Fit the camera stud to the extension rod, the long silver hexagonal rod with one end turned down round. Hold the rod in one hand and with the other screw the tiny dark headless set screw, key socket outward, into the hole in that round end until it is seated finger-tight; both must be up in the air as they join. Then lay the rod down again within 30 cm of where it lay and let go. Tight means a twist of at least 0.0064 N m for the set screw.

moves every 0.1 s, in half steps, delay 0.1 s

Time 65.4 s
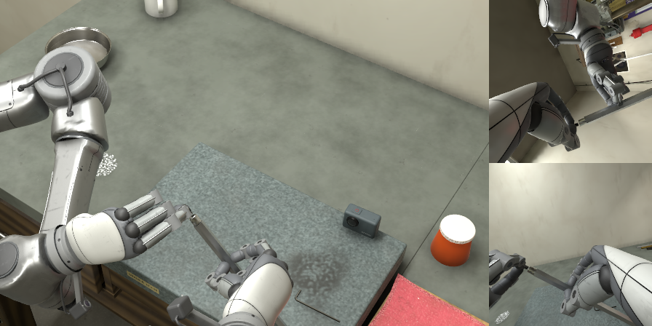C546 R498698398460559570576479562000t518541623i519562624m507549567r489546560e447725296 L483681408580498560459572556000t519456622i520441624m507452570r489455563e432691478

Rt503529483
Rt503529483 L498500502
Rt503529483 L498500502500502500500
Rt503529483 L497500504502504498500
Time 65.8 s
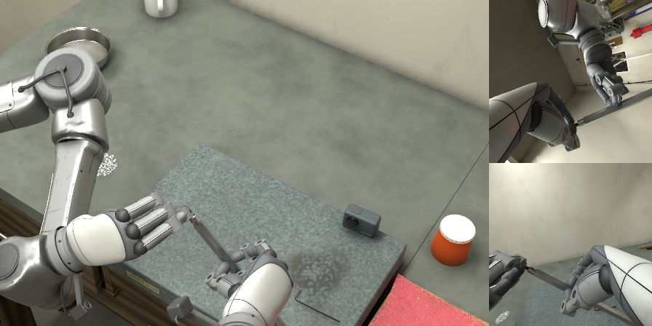C546 R498698398460559570576479562000t518541623i519562624m507549567r489546560e447725296 L484681407580498560460572556000t519456622i520441624m507452570r489455563e432692478

Rt503529483 L495500503509510496500
Rt503529483 L495500505514516492500
Rt503529483 L497500508516522489500
Rt503529483 L497502508519526487500
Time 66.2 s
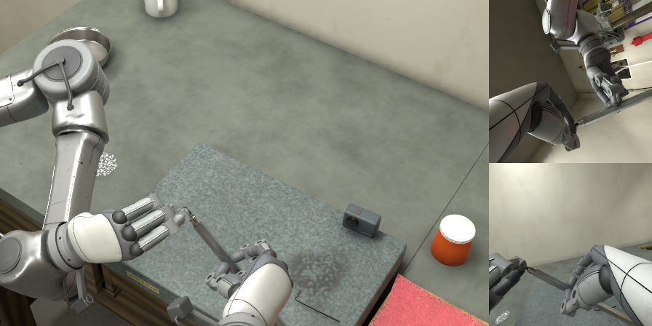C546 R498698398460559570576479562000t518541623i519562624m507549567r489546560e447725296 L484681407585489551470569566000t519456622i520441624m507452570r489455563e430691485

Rt503529483 L497502508523528486500e474488562
Rt503529483 L497502508523528486500e470482562
Rt503529483 L497500508523528486500e469484561
Rt503529483 L499500508523530486500e467488559
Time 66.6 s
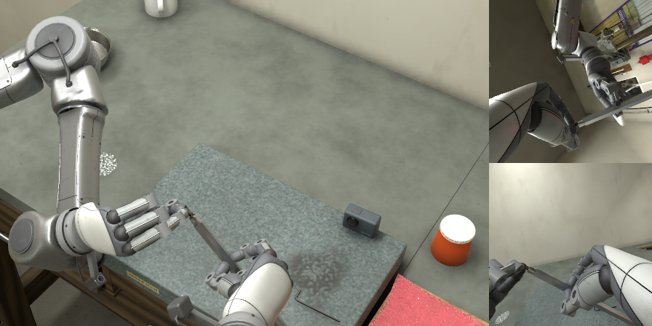C546 R498698398460559570576479562000t518541623i519562624m507549567r489546560e447725296 L484681408592473530491559580000t519456622i520441624m507452570r489455563e425688497

Rt503529483 L499498508523528488500e466484553
Rt503529483 L499500508520524489500
Rt503529483 L499498506514518490500
Rt503529483 L499498504509512494500
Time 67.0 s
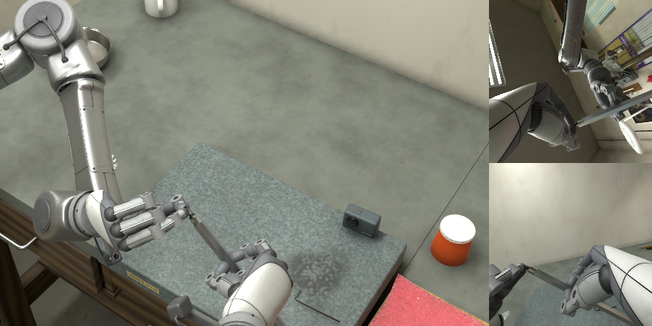C546 R498698399460559570576479562000t518541623i519562624m507549567r489546560e447725296 L484681408592463510509547588000t519456622i520441624m507452570r489455563e419685506

Rt503529483 L497498504507506497500
Rt503529483
Rt503529483
Rt503529483
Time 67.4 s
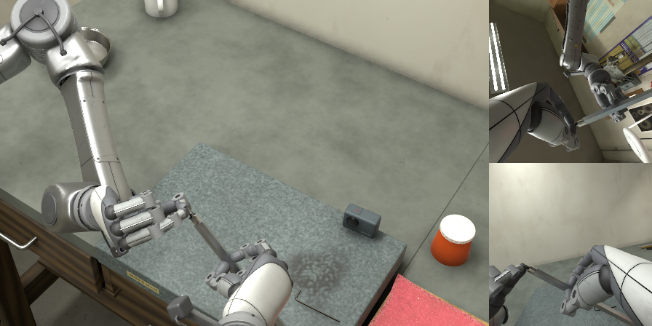C546 R498698398460559570576479562000t518541623i519562624m507549567r489546560e447725296 L484681408592462507512544589000t519456622i520441624m507452570r489455563e417684508

Rt503529483 L498498502
Rt503529483
Rt503529483 Lt501497499i500502499r500499499
Rt503529483 Lt500499500i500501500r500500499
Rt503529483 Lt500501500i500499500r500501500
Rt503529483 Lr500501501
Rt503529483 Lt500501500i500499500r500500501
Rt503529483 Lt500502500i500498500
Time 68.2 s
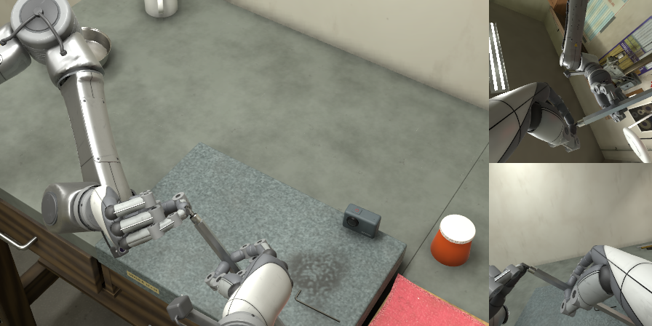C546 R498698398460559570576479562000t518541623i519562624m507549567r489546560e447725296 L484681408592462507512544589000t518458623i520440624m507452570r489455563e417685508

Rt503529483 Lt500504500i500496500
Rt503529482 Lt499508500i499493500m500501503r500501503
Rt503530482 Lt498510500i498491500m500501506r500501505
Rt503529482 Lt498509500i498492500m500500507r500501506
Rt503529483 Lm500500506r500501505
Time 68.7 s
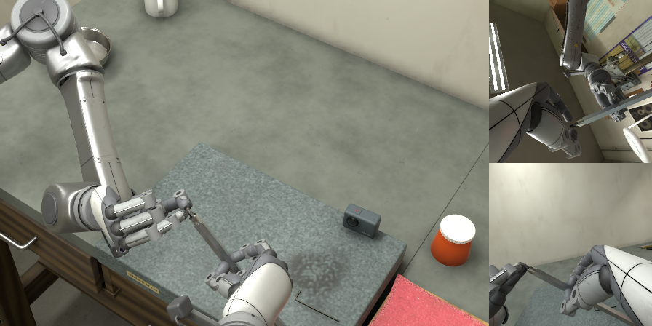C546 R498698398460559570576479562000t518541623i519562624m507549567r489546560e447725296 L484681408592462507512544589010t517468623i518430624m507453576r489456568e417685508

Rt503529483 Lm500500504
Rt503530483
Rt503530482
Rt503529482 L496498501500502500500m500500501r500500501
Rt503529482 L496496501499504504500
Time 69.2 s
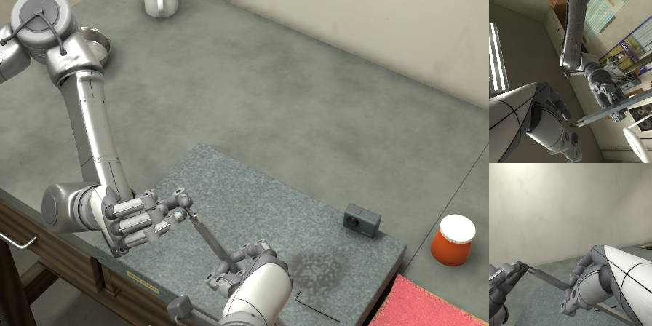C546 R498698398460559570576479562000t518541623i519562624m507549567r489546560e447725296 L484681408592462506512544589013t516470623i518428624m507453580r489457571e417685508

Rt503529482 L496494501500504510500
Rt503529483 L495494503504508521500
Rt503530483 L493492503506514532500e465462526
Rt503530482 L493488505506520544500e449448533
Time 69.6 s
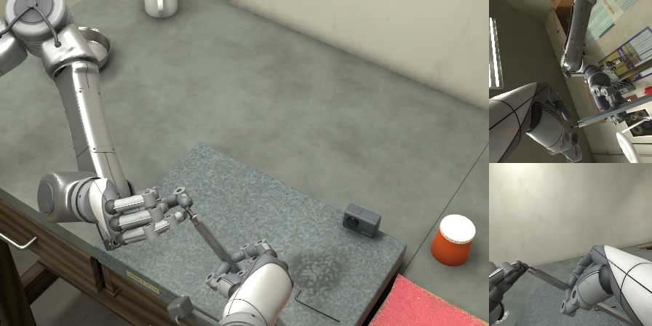C546 R498698398460559570576479562000t518541623i519562624m507549567r489546560e447725296 L484681408597475500511544589013t516470623i518428624m507453580r489457571e413680511

Rt503529482 L495486505508522554500
Rt503529482 L497486506509526561500
Rt503529482 L497486506511528565500
Rt503530482 L499486506511528565500
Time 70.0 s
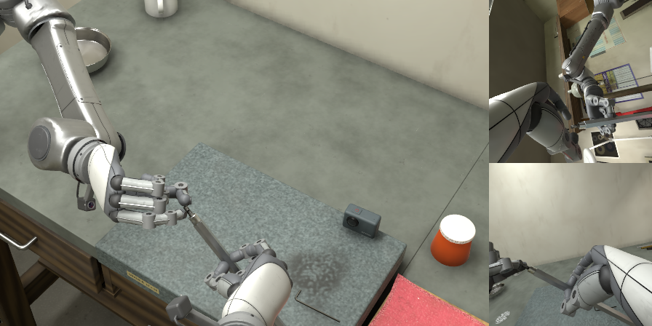C546 R498698398460559570576479562000t518541623i519562624m507549567r489546560e447725296 L484681408597517482509542590013t516470623i518428624m507453580r489457571e401670518

Rt503530482 L501486504511526565500
Rt503529482 L504488503509526563500
Rt503529482 L502490500508524558500
Rt503529482 L502494500508522548500
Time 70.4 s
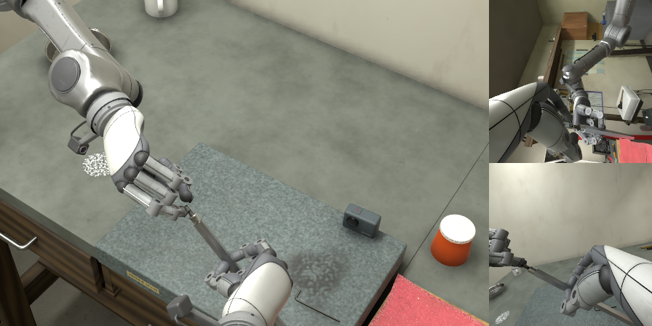C546 R498698399460559570576479562000t518541623i519562624m507549567r489546560e447725296 L484680408575558469507540591013t516470623i518428624m507453580r489457572e398663516

Rt503529482 L500494500507516538500
Rt503529482 L498496500506510525500
Rt503529483 L496494499503506515500
Rt503529483
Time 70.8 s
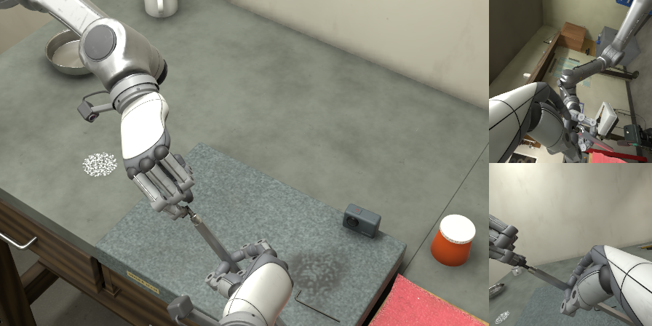C546 R498698398460559570576479562000t518541623i519562624m507549567r489546560e447725296 L484680408559573465507538592013t516470623i518428624m507453580r489457572e399659511

Rt503529482 L498498502
Rt503529482
Rt503529482
Rt503529482
Rt503529482
Rt503529482 L498500500
Rt503529482
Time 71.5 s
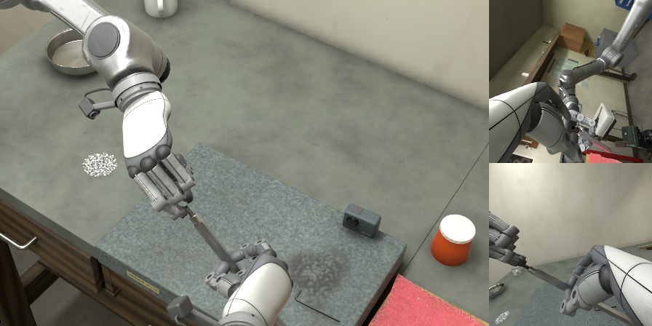C546 R498698398460559570576479562000t518541623i519562624m507549567r489546560e447725296 L484680408559573465507538592013t516470623i518428624m507453580r489457572e399659511

Rt503529482
Rt503529482
Rt503529482
Rt503529482 Lt500499500
Rt503529482 L496498501498502500500t501495500i501504500
Rt503529482 L496500501496502497500t501494500i501505500
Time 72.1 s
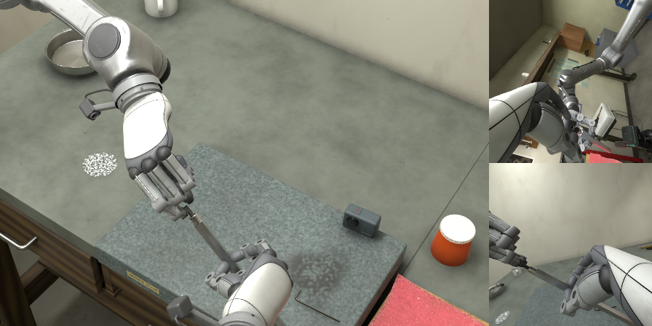C546 R498698398460559570576479562000t518541623i519562624m507549567r489546560e447725296 L484680407558573465507538592011t516469623i518429624m507453580r489457572e400659511

Rt503529482 L497502504t501494500i501505500
Rt503529482 Lt501494500i500505500
Rt502529482 Lt501494500i500505500
Rt502529482 L496498499t501494500i500505500
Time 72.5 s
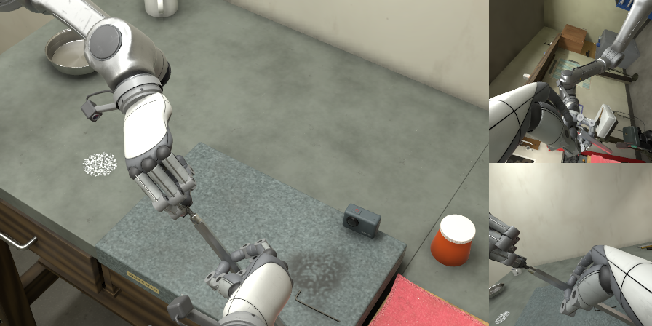C546 R498698399460559570576479562000t518541623i519562624m507549567r489546560e447725296 L484681408559572464508539592000t518461623i518435624m507453580r489457572e400661512

Rt502529482 Lt501494500i501505500
Rt503530482 Lt501495500i501505500
Rt503530482 Lt500499500i500505500
Rt503530482 Lt500497498i500503498r500500499
Rt503529482 Lt501494497i501505496m500500497r500499497
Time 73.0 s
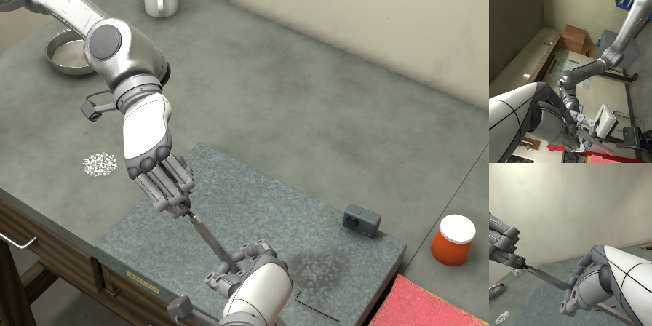C546 R498698398460559570576479562000t518541623i519562624m507549567r489546560e447725296 L484681408559572464508539592000t518457623i519440625m507453580r489457571e400661512

Rt503529482 Li501504497r500500497
Rt503529482 L498498502500502498500i500503499m500500496r500500497
Rt503530482 L498498502505506497500m500500497r500500497
Rt503530482 L498500502512514492500m500500497
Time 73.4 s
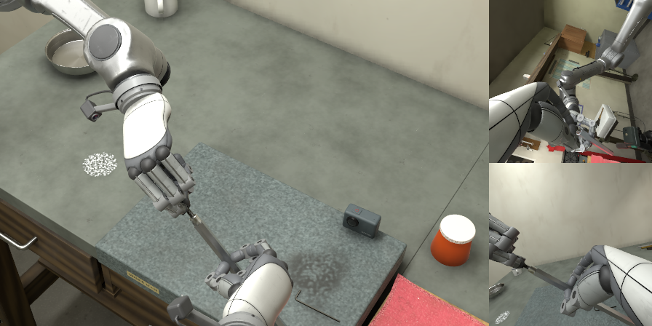C546 R498698398460559570576479562000t518541623i519562624m507549567r489546560e447725296 L484681408559572464509539592000t519456622i519440623m507453576r489457568e400661512

Rt502529482 L496500499518522489500t500495498m500500497r500499498
Rt502529482 L498500500527532485500
Rt503530482 L498498500535542478500
Rt502530482 L498498498542552473500
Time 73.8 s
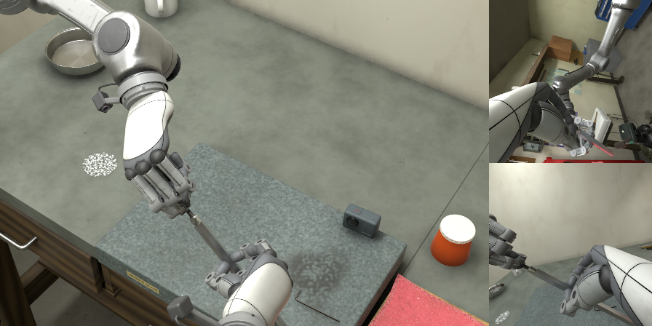C546 R498698399460559570576479562000t518541623i519562624m507549567r489546560e447725296 L484681408559572464530522593000t519456622i519440623m507453573r489456565e404660507

Rt502530482 L498500498548558470500
Rt502530482 L498500498552562469500
Rt503530482 L496500499554564469500
Rt502530482 L496498499555564467500
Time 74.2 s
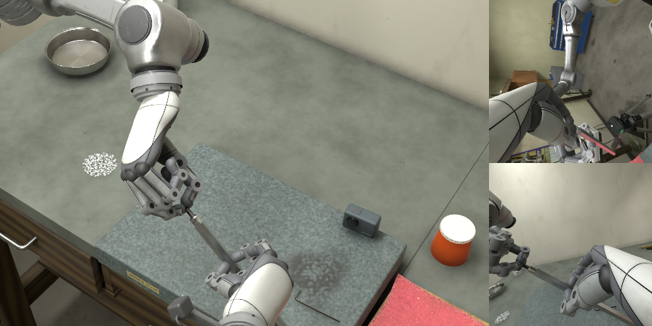C546 R498698398460559570576479562000t518541623i519562624m507549567r489546560e447725296 L484681407559571463566483573000t519456622i519440623m507453573r489456565e410657494

Rt502530482 L496500499555564467500
Rt502530482 L496500499555564467500
Rt502530482 L496500499557564468500
Rt503530482 L496500499555562467500
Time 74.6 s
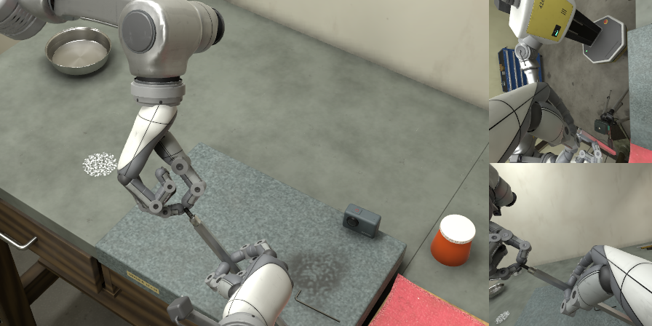C546 R498698398460559570576479562000t518541623i519562624m507549567r489546560e447725296 L484681407559572462581446523000t519456622i519440623m507453573r489456565e412651478

Rt502530482 L496500499555562467500
Rt503530482 L496500501555564465500
Rt503530482 L498500502555564465500
Rt502530482 L496500501555564467500
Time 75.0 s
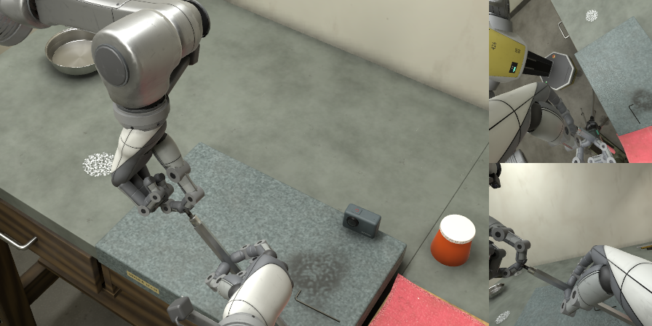C546 R498698398460559570576479562000t518541623i519562624m507549567r489546560e447725296 L484681407559571463562430465000t519456622i519440623m507453573r489456565e409645469

Rt502530482 L496500501555564467500e470466476
Rt502530482 L497500504555564465500
Rt502530482 L497500504555564465500
Rt502529482 L497500504553564467500
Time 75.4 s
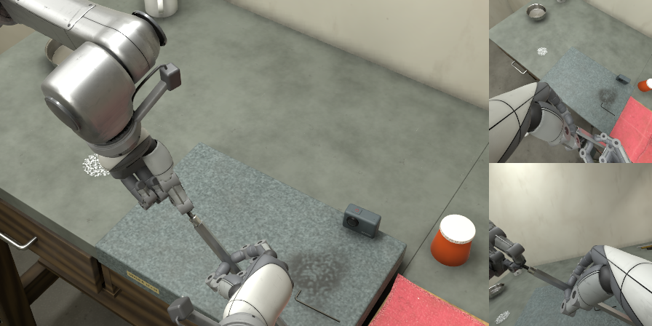C546 R498698398460559570576479562000t518541623i519562624m507549567r489546560e447725296 L484681407559572463519443420000t519456622i519440623m507453573r489456565e401638467

Rt502529482 L498500502553564467500
Rt502530482 L498500502553564467500
Rt502530482 L496500501553564467500
Rt502530482 L495500503553562467500e469484523
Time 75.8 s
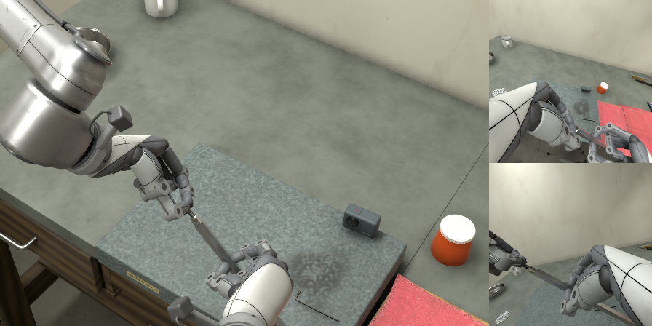C546 R498698398460559570576479562000t518541623i519562624m507549567r489546560e448725296 L484681407559572463468479408000t519456622i519440623m507453573r489456565e395633472

Rt502530482 L497500504553562467500
Rt502529482 L498500502553564467500
Rt502529482 L498500502551564467500
Rt502530482 L499500504551564467500
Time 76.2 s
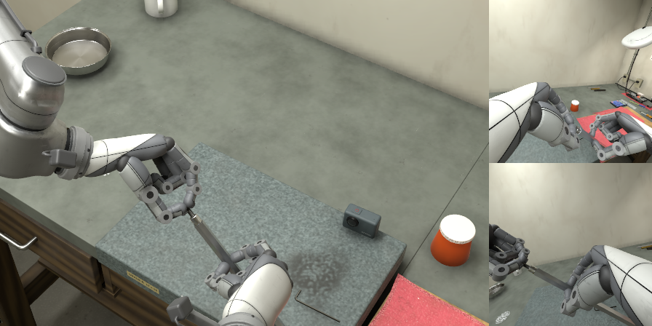C546 R498698398460559570576479562000t518541623i519562624m507549567r489546560e448725296 L484681407559572464430524433000t519456622i519440623m507453573r489456565e388631479

Rt502530482 L499500504551562467500e487506548
Rt502530482 L497500504550562469500
Rt502529482 L498500502550564469500
Rt502530482 L500500502551564467500
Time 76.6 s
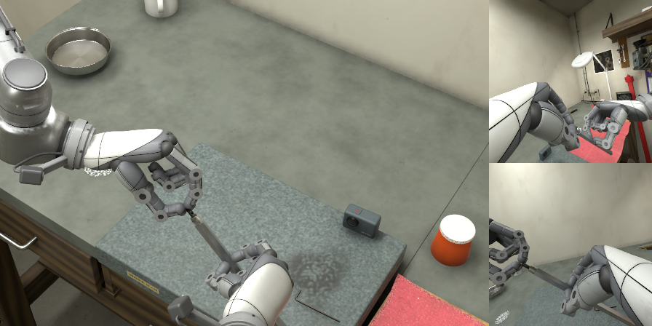C546 R498698398460559570576479562000t518541623i519562624m507549567r489546560e447725296 L484681407559572464420558485000t519456622i519440623m507453573r489456565e385633490

Rt502530482 L499500504551564467500e495518540
Rt502530482 L499498504551564467500
Rt502530482 L500498502550564469500
Rt502530482 L500498502548560472500
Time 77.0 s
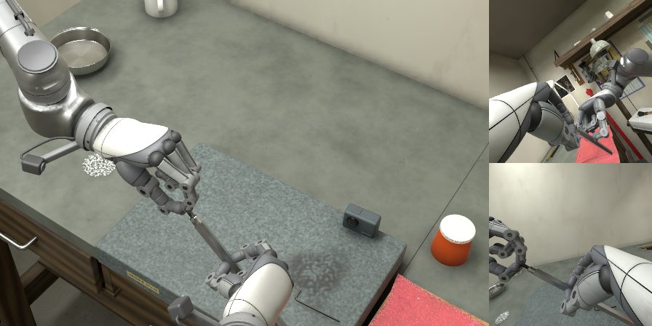C546 R498698398460559570576479562000t518541623i519562624m507549567r489546560e447725296 L484681407559572464442569544000t519456622i519440623m507453573r489456565e383635496

Rt502530482 L502498502543554473500e512502492
Rt502530482 L502498502535546476500
Rt502530482 L502496500528536483500e516498481
Rt502530482 L500498502521526487500e512496478
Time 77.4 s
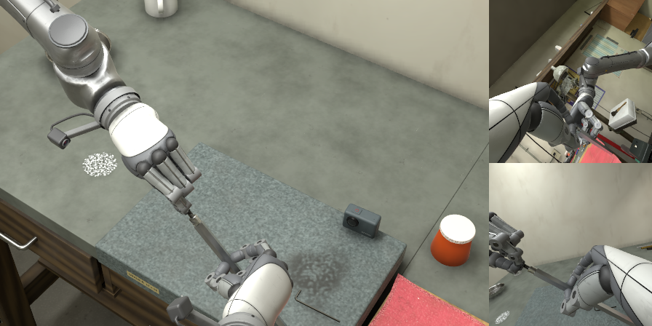C546 R498698398460559570576479562000t518541623i519562624m507549567r489546560e447725296 L484681407560572464474560576000t519456622i519440623m507453573r489456565e383635495

Rt502530482 L498496500512516492500
Rt502530482 L500498500505508497500
Rt502530482
Rt502530482 L500498502500500500500
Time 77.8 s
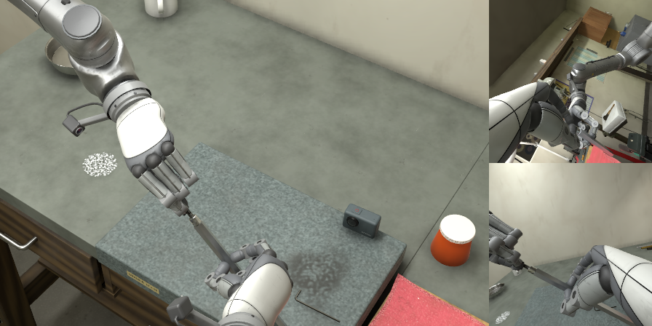C546 R498698398460559570576479562000t518541623i519562624m507549567r489546560e447725296 L484681407559572464489552585000t519456622i519440623m507453573r489456565e384634492

Rt502530482
Rt502529482 Lt500495498m500499500r500500499
Rt502529482 Lt500498499i500501499
Rt502530482 Lt500501500i500499500m500501500r500500501
Rt502530482 Lm500501500r500500501
Rt502530482 Lt500501500
Rt502529482 Lt500501500i500499500
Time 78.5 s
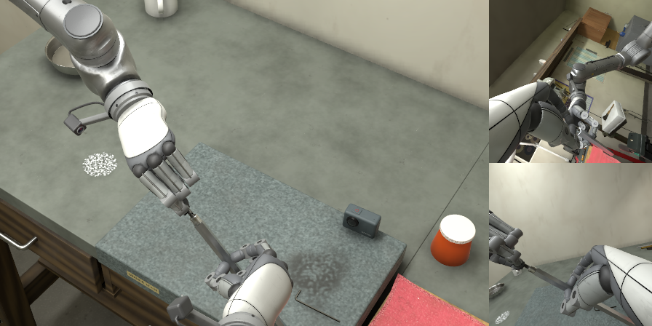C546 R498698398460559570576479562000t518541623i519562624m507549567r489546560e447725296 L484681407559572464489552585000t518457622i519439623m507453573r489456566e384633492

Rt502529482 Lt500502500i500498500
Rt502529482 Lt499507500i499494500m500500501
Rt502530482 Lt498512500i499491500m500500504r500501503
Rt502530482 Lt498511500i498490500m499500505r500501504
Rt502529482 Li499495500m499500505r500501504
